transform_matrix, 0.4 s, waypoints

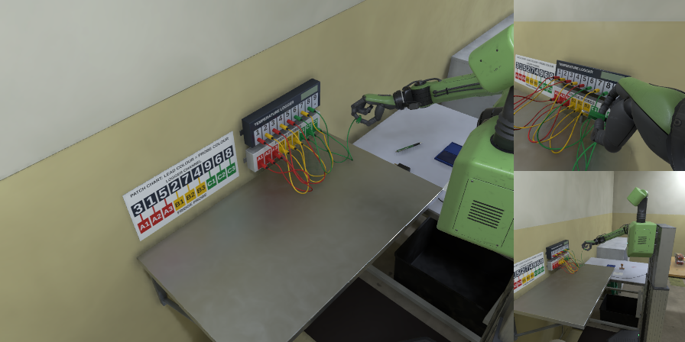R 514 -368 177, 42 48 -77, 87 3 49, 1, tips 18 35 106, 19 57 107, 7 45 63, -10 43 56. Base. Camera 25 794 1030, 48 -59 -65, -81 -58 -8
matrix: -0.263 0.869 0.420 0.514 0.877 0.033 0.480 -0.368 0.403 0.494 -0.770 0.177; gripper: 0.001; thumb: 0.018 0.035 0.106; index: 0.019 0.057 0.107; middle: 0.007 0.045 0.063; ring: -0.010 0.043 0.056
base: 0.000 0.000 0.000

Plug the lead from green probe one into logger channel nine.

matrix: 0.092 0.748 0.658 0.549 0.839 -0.414 0.353 -0.369 0.536 0.519 -0.666 0.190; gripper: 0.000; thumb: 0.021 0.058 0.092; index: 0.024 0.036 0.092
base: 0.000 0.000 0.001
